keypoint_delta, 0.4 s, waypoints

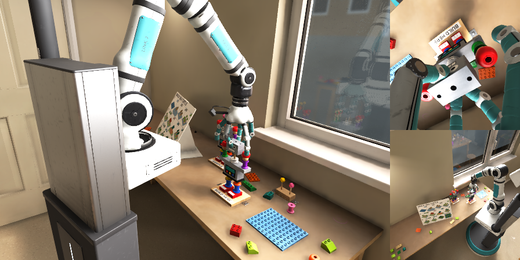R 162 391 910, -2 100 0, 82 2 57, 32, tips 0 -26 146, 81 -27 146, 11 20 145, -12 20 145, -80 -26 146. Base. Camera 619, 0 35 94, 100 -1 0

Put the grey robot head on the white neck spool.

R500530500513501509488500491t500522487i500500500m503485495r498485495l500500500 B500500500
